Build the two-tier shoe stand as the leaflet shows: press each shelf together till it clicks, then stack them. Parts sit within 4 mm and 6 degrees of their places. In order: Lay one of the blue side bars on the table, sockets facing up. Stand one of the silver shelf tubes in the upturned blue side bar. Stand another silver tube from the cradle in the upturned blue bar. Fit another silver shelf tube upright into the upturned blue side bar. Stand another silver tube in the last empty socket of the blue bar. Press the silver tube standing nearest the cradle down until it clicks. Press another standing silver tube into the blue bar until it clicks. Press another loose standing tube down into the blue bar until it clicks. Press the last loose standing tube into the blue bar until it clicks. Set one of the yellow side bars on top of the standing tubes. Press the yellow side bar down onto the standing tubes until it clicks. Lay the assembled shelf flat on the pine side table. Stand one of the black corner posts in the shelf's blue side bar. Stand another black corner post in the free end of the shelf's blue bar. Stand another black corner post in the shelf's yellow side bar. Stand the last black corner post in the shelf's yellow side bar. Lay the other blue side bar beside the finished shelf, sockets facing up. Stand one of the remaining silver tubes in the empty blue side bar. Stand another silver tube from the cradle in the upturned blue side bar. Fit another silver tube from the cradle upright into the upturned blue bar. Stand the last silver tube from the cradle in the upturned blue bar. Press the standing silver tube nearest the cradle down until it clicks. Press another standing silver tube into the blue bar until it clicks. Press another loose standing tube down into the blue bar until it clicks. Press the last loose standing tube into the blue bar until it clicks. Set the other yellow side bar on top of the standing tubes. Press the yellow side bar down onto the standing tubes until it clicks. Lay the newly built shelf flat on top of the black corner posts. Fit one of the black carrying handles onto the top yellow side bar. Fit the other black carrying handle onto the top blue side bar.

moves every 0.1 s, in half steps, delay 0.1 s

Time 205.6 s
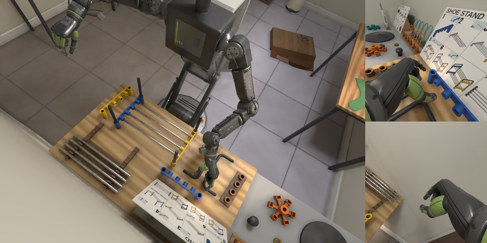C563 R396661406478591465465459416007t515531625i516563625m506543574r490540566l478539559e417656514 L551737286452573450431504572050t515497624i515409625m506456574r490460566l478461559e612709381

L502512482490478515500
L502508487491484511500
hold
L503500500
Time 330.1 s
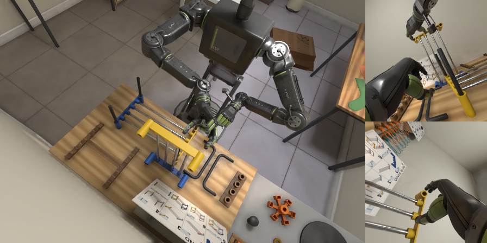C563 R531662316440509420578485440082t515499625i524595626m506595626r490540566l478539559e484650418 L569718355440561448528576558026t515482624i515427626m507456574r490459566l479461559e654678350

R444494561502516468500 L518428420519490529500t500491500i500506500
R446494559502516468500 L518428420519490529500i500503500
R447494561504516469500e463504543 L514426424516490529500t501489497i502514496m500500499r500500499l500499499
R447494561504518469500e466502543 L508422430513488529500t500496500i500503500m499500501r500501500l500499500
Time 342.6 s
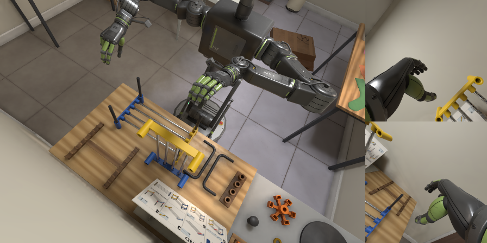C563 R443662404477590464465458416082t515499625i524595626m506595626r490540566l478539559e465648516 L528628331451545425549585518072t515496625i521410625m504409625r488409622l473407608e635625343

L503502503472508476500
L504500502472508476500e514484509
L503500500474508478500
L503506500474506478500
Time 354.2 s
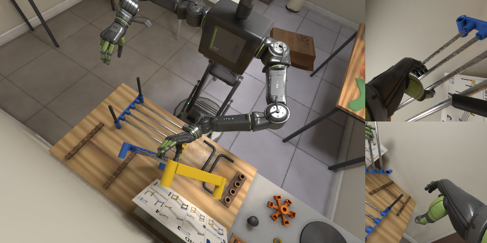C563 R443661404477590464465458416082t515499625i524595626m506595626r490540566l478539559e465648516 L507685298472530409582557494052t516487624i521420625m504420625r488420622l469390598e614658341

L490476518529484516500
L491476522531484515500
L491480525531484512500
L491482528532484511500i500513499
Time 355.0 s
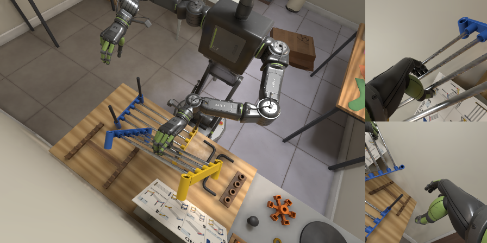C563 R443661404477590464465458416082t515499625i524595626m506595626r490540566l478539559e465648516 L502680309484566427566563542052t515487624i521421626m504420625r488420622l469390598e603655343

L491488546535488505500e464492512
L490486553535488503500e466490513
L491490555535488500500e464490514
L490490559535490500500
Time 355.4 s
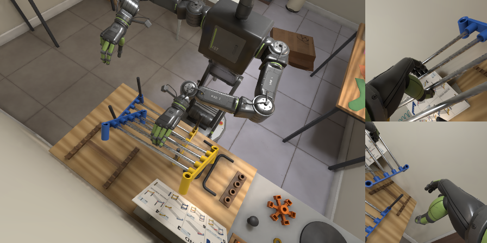C563 R443661404477590464465458416082t515499625i524595626m506595626r490540566l478539559e465648516 L500679320488583446559550563052t514487624i521421626m504420625r488419622l469390598e597654345

L491492563535490500500t500472494
L491492569537492498500
L489492573537492495500r500504500
L489496585536494494500
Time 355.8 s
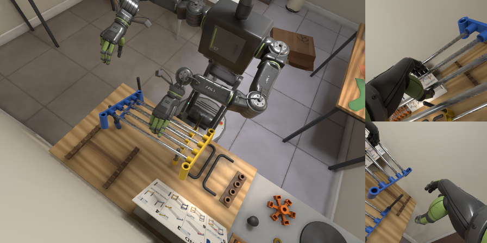C563 R443661404477590464465458416082t515499625i524595626m506595626r490540566l478539559e465648516 L497678335492595470554529579052t514487624i521421626m504420625r488419622l469390598e589653349

L489496596533496494500e455492528
L490498600531498492500
L491498593527498491500t501471494e459486530
L495510565519498494500e472482520
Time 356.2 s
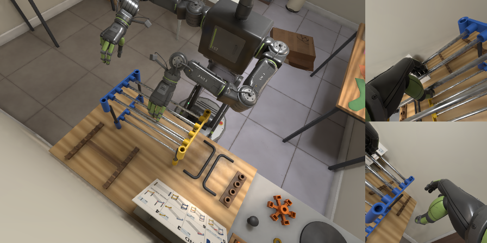C563 R443662404477590464465458416082t515499625i524595626m506595626r490540566l478539559e465648516 L494679356498600494553506585052t514487624i521421626m504420625r488419622l469390598e580652354

L499516534509500497500r500505499e488484508
L501512513504500499500e494492503
L503502503
hold
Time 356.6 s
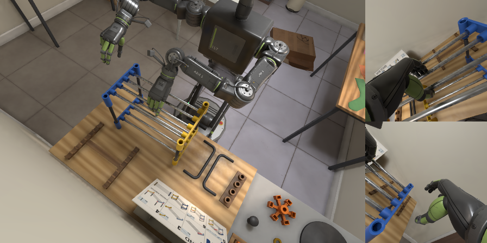C563 R443662404477590464465458416082t515499625i524595626m506595626r490540566l478539559e465648516 L493682363501600501552499585052t515487624i521420626m504420625r488420622l469390598e576649357

Lr500504500
hold
hold
hold
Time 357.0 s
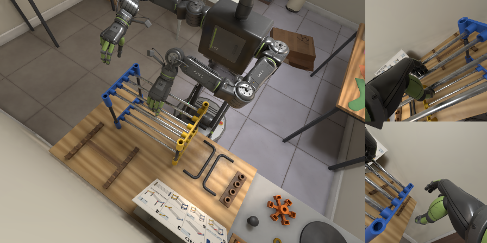C563 R443661404477590464465458416082t515499625i524595626m506595626r490540566l478539559e465648516 L493682364501600501552499585052t515487624i521420626m504420625r487419622l469390598e576649357

hold
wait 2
L504506502500502503500
L506516503498502504500
L506514503
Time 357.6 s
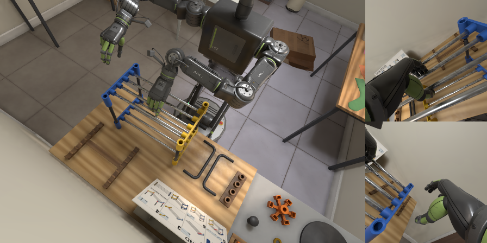C563 R443661404477590464465458416082t515499625i524595626m506595626r490540566l478539559e465648516 L493683363500600501553499585052t515487624i521420626m504420625r487419622l469390598e577650357

L504508502t501471494
L503508500
L501512501
L503514503
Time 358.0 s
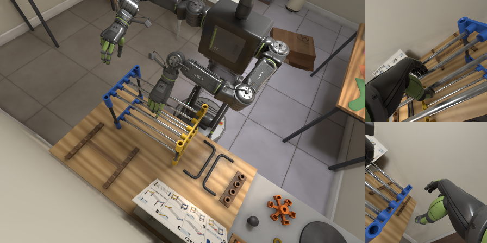C563 R443661404477590464465458416082t515499625i524595626m506595626r490540566l478539559e465648516 L493686364499600500553500585052t515487624i521420626m504420625r487419622l469390598e577652356

L504514502
L503512500
L503510500
L504506502
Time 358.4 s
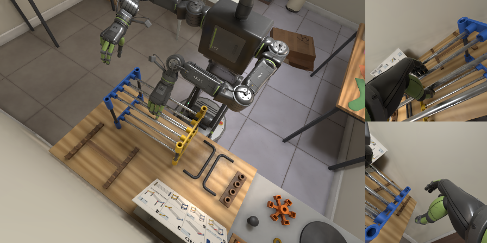C563 R443661404477590464465458416082t515499625i524595626m506595626r490540566l478539559e465648516 L493690364499600500553500585052t515487624i521420626m504420625r487419622l469390598e577654356

hold
hold
Lr500504499
hold
L503500500
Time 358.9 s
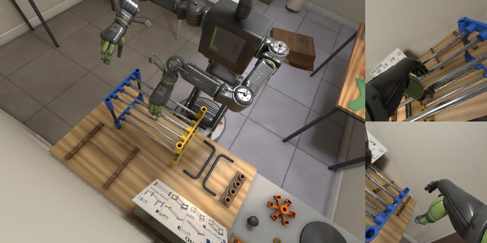C563 R443661404477590464465458416082t515499625i524595626m506595626r490540566l478539559e465648516 L493692364499600500553500585052t515487624i521420626m504420625r487419622l469390598e578655356

L503506500
L504510502
L504508502
hold
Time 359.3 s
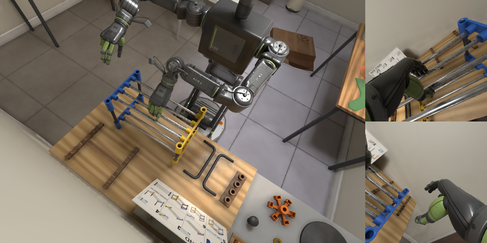C563 R443661404477590464465458416082t515499625i524595626m506595626r490540566l478539559e465648516 L493693364499600500553500585052t515487624i521420626m504420625r487419621l469390598e578656356

hold
Lt501478497i500510499m501508499r500503500
Lt500492500i500503500m500503500r500501500l500499500
Lt500501500i500499500m500499500r500499500
Lt500503500i500497500m500497500r500497500
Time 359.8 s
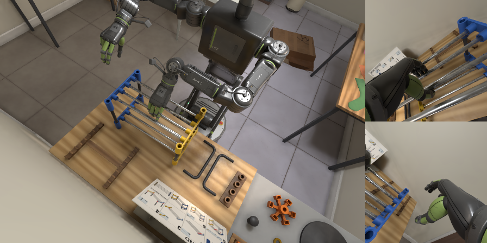C563 R443661404477590464465458416082t515499625i524595626m506595626r490540566l478539559e465648516 L493694364499600500553501585054t515488625i521420626m504420626r487419622l469389598e578656356

Lt500504500i500495500m500495500r500495500
Lt500510500i500489500m500490500r500490500l502503503
Lt500507500i500492500m500493500r500493500
Li500496500l502505503
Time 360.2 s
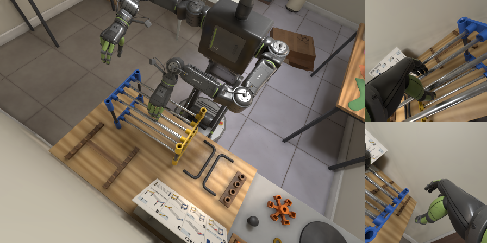C563 R443661404477590464465458416082t515499625i524595626m506595626r490540566l478539559e465648516 L493694364499600500553500585070t515496625i521411626m504411626r487411622l470391599e578656356

Ll501503502
Lt500499500l501502501
L503496500l500502501
L504480502l500505503
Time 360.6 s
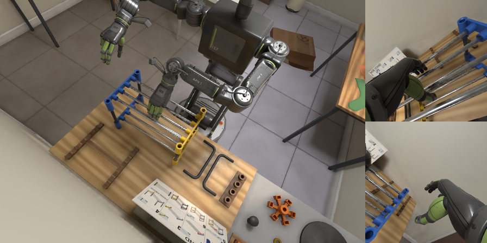C563 R443661404477590464465458416082t515499625i524595626m506595626r490540566l478539559e465648516 L493694364499600500553500585073t515497625i521409626m504410626r487409622l472397603e578656356

L504464502l500505503
L504458502l500506503
L503462500l501507503e494474503
L503476500
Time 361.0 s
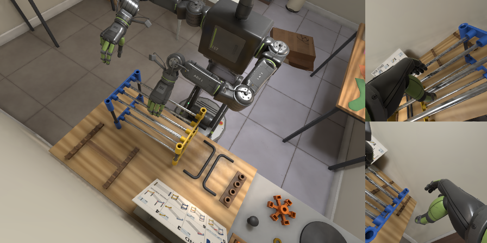C563 R443661404477590464465458416082t515499625i524595626m506595626r490540566l478539559e465648516 L493687364499600500553500585072t515497625i521409626m504410626r487409622l472404606e577654356

hold
hold
hold
B504500500
L504496502 B514501500
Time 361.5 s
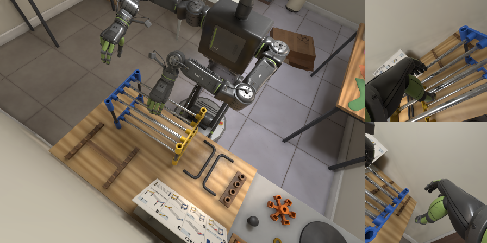C563 R443662404477590464465458416082t515499625i524595626m506595626r490540566l478539559e465648516 L493685364499600500553500585072t515497625i521409626m504410626r487409622l473407608e577651356

B525502500
B530502500
R498502489501500499500 B527502500
R500500497 B516501500
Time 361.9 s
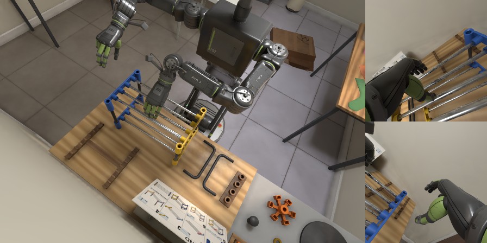C563 R439661397476590464465458416082t515499625i524595626m506595626r490540566l478539559e460648508 L489685357499600500553501585072t515497625i521409626m504410626r487409622l473407608e573651348

hold
L512488519
hold
hold
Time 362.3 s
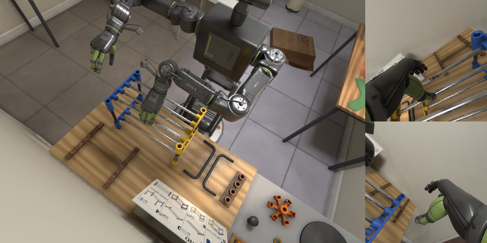C563 R436661393477591465465458416082t515499625i524595626m506595626r490540566l478539559e459647506 L487685353499600500553500585072t515497625i521409626m504410626r487409622l473407608e571651345

hold
hold
hold
hold
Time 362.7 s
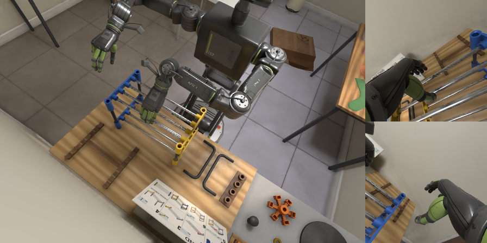C563 R436662393477591465465458416082t515499625i524595626m506595626r490540566l478539559e458648504 L487686352499600500553500585072t515497625i521409626m504410626r487409622l473407608e571651345

hold
R506496503
Lt500501500i500499500m500499500
Lt500505500i501495500m500496500r500511499l500503501
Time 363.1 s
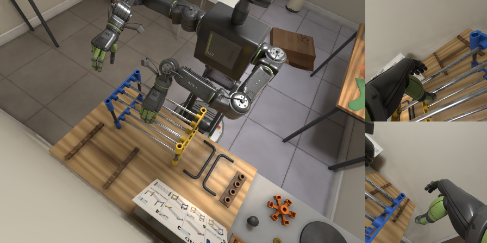C563 R437661393477590464465458416082t515499625i524595626m506595626r490540566l478539559e458648505 L487685353499600500553501585072t515497625i521409626m504410626r487409622l473407608e571651345

L501500499t500510500i502489500m501491500r501532488l503526502
Lt500513499i502488499m502487500r502546465l506549487
Lt500510498i502492498m502488499r502535451l506548460
Lr502516464l504523453
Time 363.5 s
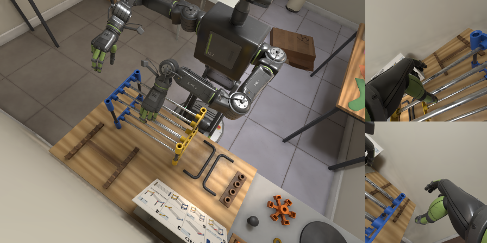C563 R436662393477591465465458416082t515499625i524595626m506595626r490540566l478539559e458648504 L487685352499600500553500585093t515507624i523398625m505401626r488445606l475438608e571651345

Lr501503484l500502471
Ll499497488
Lr500500498l500499497
Lr500499496l500500498
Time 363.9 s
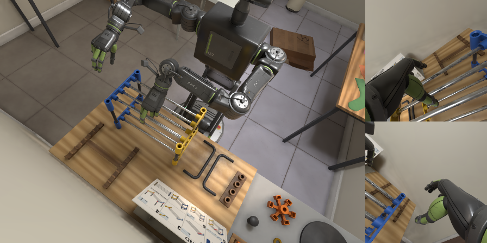C563 R436662393477591464465458416082t515499625i524595626m506595626r490540566l478539559e458648504 L487685353499600500553500585096t515512623i524399626m506394625r490461570l479461562e571651345

hold
hold
L503498497t500498501i500498500m500502501
L499500476500504500500t500482502i500509500m500513501
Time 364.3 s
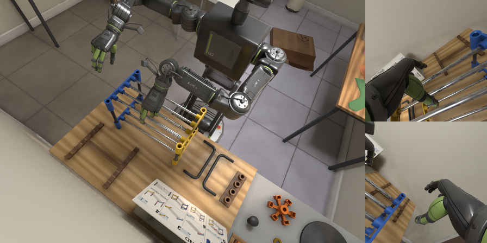C563 R436662393477591464465458416082t515499625i524595626m506595626r490540566l478539559e458648504 L487685353499600500553500585096t515512623i524399626m506393625r490460566l478461560e571651345

L493502452500510500500t500483501
L487506425500516500500t500488500i500510499m500511499
L486510406500522500500t500491499i500509499m500511499
L496518399500528500500t500486500i500511500m500512500
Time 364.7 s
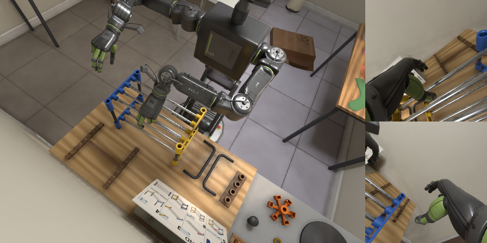C563 R436662393477591464465458416082t515499625i524595626m506595626r490540566l478539559e458648504 L485686343500600500559500581073t515495624i523409626m506407625r490460566l478461560e573652343

L507524400499532501500t500486500i500513500m500512500
L523532410499536501500t500489500i500512500m500512500
L535540423499538501500t500491500i500512500m500512500e547522475
L542544431500538503500t500493500i500505500m500510500
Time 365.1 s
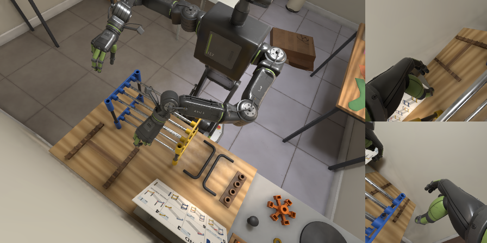C563 R436662393477591464465458416082t515499625i524595626m506595626r490540566l478539559e458648505 L485692322500600500576500565042t515481624i523424625m506422625r490460566l478461560e580656339

L546544435500536503500t500498500i500505500m500505500
L550546442500538503500t500501500i500501500m501500500
L553548448499538501500t501492498i500506499m500504499r500500499l500500498
L555548454499538501500t500498500i500501500m500502500r500501500l500500499
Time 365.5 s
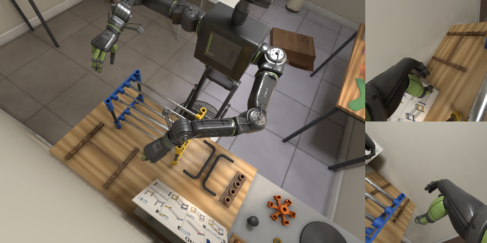C563 R437662393477591464465458416082t515499625i524595626m506595626r490540566l478539559e458648505 L494702308499600501592501540030t515476624i523431625m506431625r490460566l478461560e591662335

L559550458500538503500t501492498i500504499m500505499r500500499
L562550461500538503500t500503501i500499501m500499501r500500501
L565552467499538501500
L567554472499538501500i500498500
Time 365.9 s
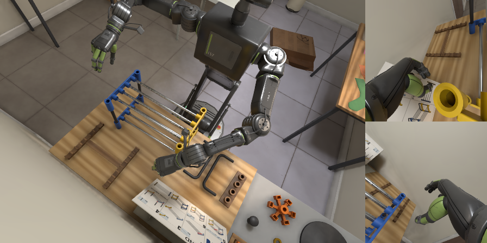C563 R436662393477591464465458416082t515499625i524595626m506595626r490540566l478539559e458648505 L506714298497600501599502513020t516470623i523435625m506435625r490460566l478461559e598669334

L571554477499540501500
L576554481499540501500
L578556487499538501500
L582560497499538501500
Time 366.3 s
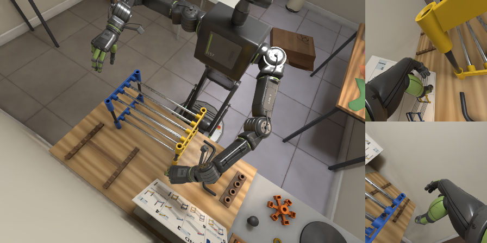C563 R436662393477591464465458416082t515499625i524595626m506595626r490540566l478539559e459648505 L521726292497600501599504484026t515474624i524433625m506433626r490460566l478461559e602674334

L586558507499536501500
L588556521500532500500
L587552534500528500500e564526503
L582548544500524500500
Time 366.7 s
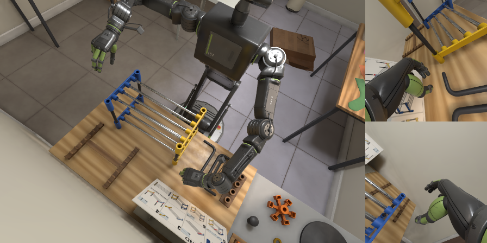C563 R436662393477591464465458416082t515499625i524595626m506595626r490540566l478539559e459648505 L539739294496600502591505459026t515474624i524433625m506432626r490460566l478461559e610680335

L578542548500520500500
L562532540501516501500
L543522528501512501500
L522510515
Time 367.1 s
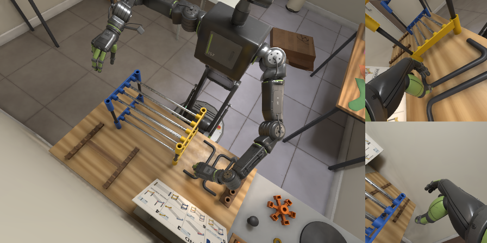C563 R437662393477591464465458416082t515499625i524595626m506595626r490540566l478539559e459648505 L555748303496600502583505445026t515474624i524433625m506432626r490460566l478461559e626686337

L508502506
hold
hold
hold
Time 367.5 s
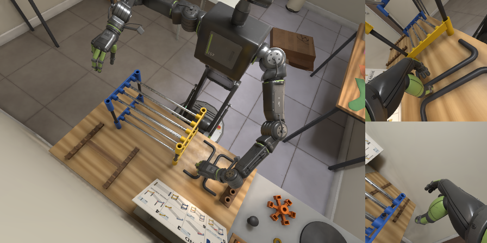C563 R437662393477591464465458416082t515499625i524595626m506595626r490540566l478539559e458648505 L558750305496600503582505443026t515474624i524433625m506432626r490460566l478461559e628687338

hold
L500498500
hold
L500498500
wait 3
L500514500
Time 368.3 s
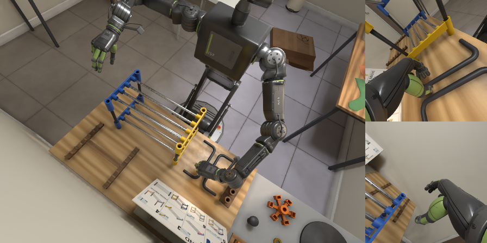C563 R437662393477591464465458416082t515499625i524595626m506595626r490540566l478539559e458648505 L558750305496600503582505443026t515474624i524433625m506432626r490460566l478461559e628687338

L499528501
L499534501
L499530501
L501518501
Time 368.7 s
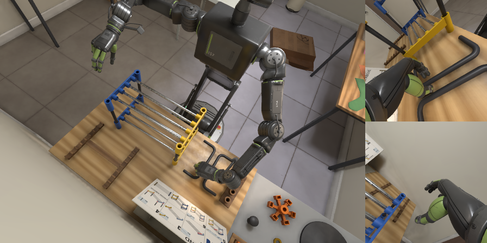C563 R437662393477591464465458416082t515499625i524595626m506595626r490540566l478539559e458648505 L557755305496600503582505443026t515474624i524433625m506432626r490460566l478461559e625689339

hold
hold
Lt499500500
Lt499493500i500505501m500506500
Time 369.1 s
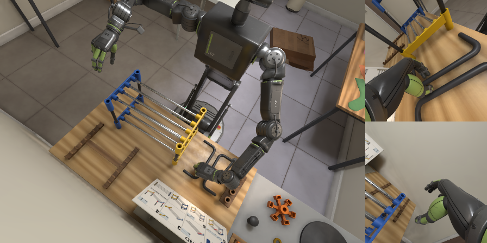C563 R437662393477591464465458416082t515499625i524595626m506595626r490540566l478539559e458648505 L557757305496600503582505443026t515474624i524433625m506432626r490460566l478461559e624689339

Lt500489500i500510500
Lt500494500i500505500m500506500
Lt500494500i500506500m500506500
Lt500494498i500503499m500503499r500500499
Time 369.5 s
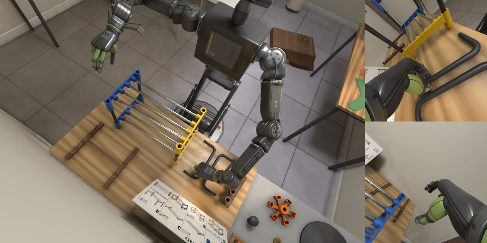C563 R437662393477591464465458416082t515499625i524595626m506595626r490540566l478539559e458648505 L557757304496600502582505443014t515468625i524439626m506439626r490460566l478461559e624689339

Lt501484494i499508497m500506496r500500497l501500498
Lt502475490i498511495m499509494
L501502504500500500500t503475490i498512496m499510495r500500497l501499497
Lt503475490i497512495r500500497
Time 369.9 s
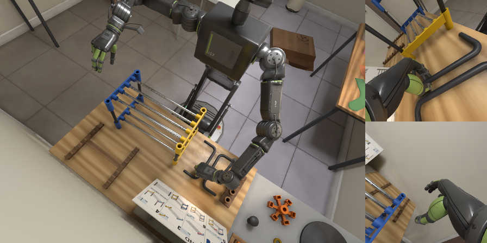C563 R437662393477591464465458416082t515499625i524595626m506595626r490540566l478539559e458648505 L557757304496600503582505443011t515466624i524441625m506441625r490460564l479461557e624689339

L503502503r500500497l500500498
Lm499511495r500500497l500500498
L503498503r500500497l500500498
L503484503
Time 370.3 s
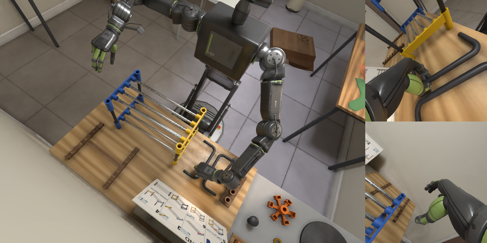C563 R437662393477591464465458416082t515499625i524595626m506595626r490540566l478539559e458648505 L557757305496600502582505443010t515466624i523441625m506441625r490460560l479460554e624689339

L505464506503498500500i499513495r500499498l500499498
L515450530509490497500e554482496
L526446557514480495500
L534446575517474492500r500499498l500499499
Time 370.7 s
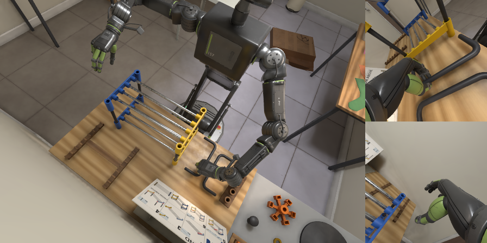C563 R436662393477591465465458416082t515499625i524595626m506595626r490540566l478539559e458648505 L559750309498600506585505448010t515466624i524441625m505441625r490459558l478459552e630687339

L534442577520470492500
L530442573523468492500
L525444567523470492500r499498499
L518448557524470491500
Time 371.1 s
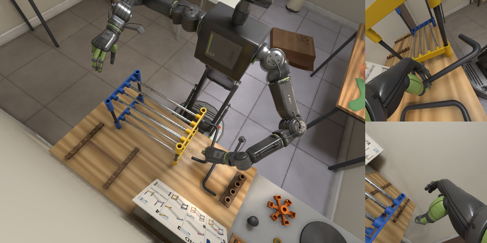C563 R437661393477591464465458416082t515499625i524595626m506595626r490540566l478539559e458648505 L566737326501598520595506469010t515466624i524441625m505441625r490458556l478458551e649683342

L511450547524470491500
L506452538524472491500
L503452533524472491500
L502452531524472491500
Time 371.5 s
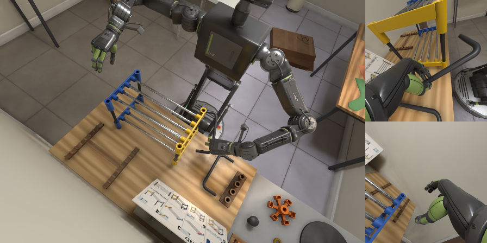C563 R437662393477591464465458416082t515499625i524595626m506595626r490540566l478539559e458648505 L568727336501593537600502491010t515466624i524441625m505441625r490457556l478458551e658678344

L503454530524472491500
L502454531526472492500
L502454531526470492500
L503454530524472491500
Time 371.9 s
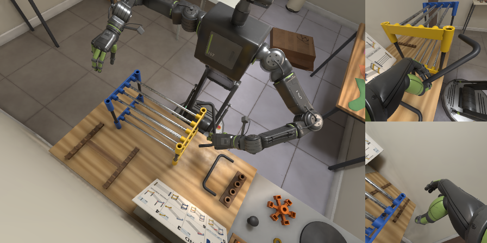C563 R437662393477591465465458416082t515499625i524595626m506595626r490540566l478539559e458648504 L568717344498584553599495512010t515466624i524441625m505441625r490457556l478458551e662674345

L502456528524472491500e517472503
L499456525526472489500
L499458525526474489500
L498460524526474489500i497513495m500510496
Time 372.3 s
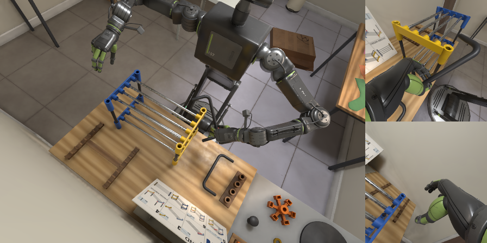C563 R437662393477591464465458416082t515499625i524595626m506595626r490540566l478539559e458648504 L567707350491574567594483531010t515466624i524441625m505441625r490457556l478458551e667668346

L498458521526474489500
L497458520526474489500
L497462520527474488500
L497462520527476488500
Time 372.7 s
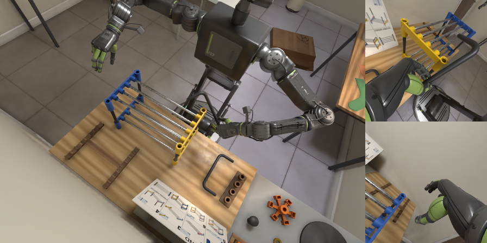C563 R437662393477591465465458416082t515499625i524595626m506595626r490540566l478539559e458648505 L566698355482561577584468544010t515466624i523441625m505441625r490457556l478458551e669665347

L497460520526476489500
L497460520526474489500
L497460520527474491500
L497462517529476490500
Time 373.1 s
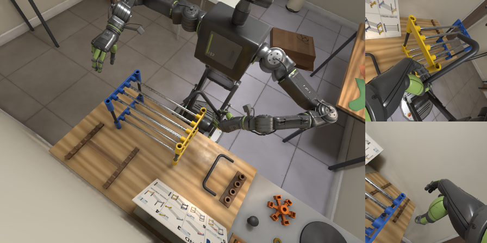C563 R437662393477591465465458416082t515499625i524595626m506595626r490540566l478539559e458648504 L564689359471547583571452552010t515466624i523441625m505441625r490457556l478458551e670662347

L495464515527476488500
L494466514526476487500
L494468511526476487500
L493468510526476487500
